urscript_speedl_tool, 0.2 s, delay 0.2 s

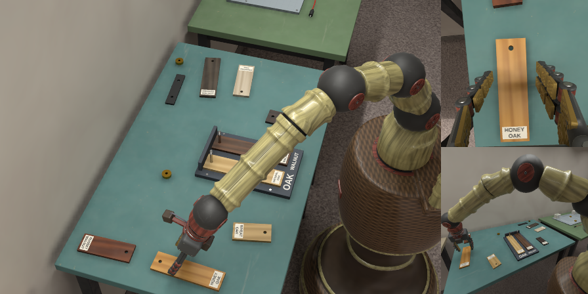R -125 1432 847, -33 94 13, 34 -1 94, 70. Base. Camera 1487, -1 76 65, 100 1 0

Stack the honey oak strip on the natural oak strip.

speedl(in_tool([0.000, 0.000, 0.000, 0.00, 0.00, 0.00]), a=5)
rq_move(119)
set_base([0.000, 0.000, 0.00])
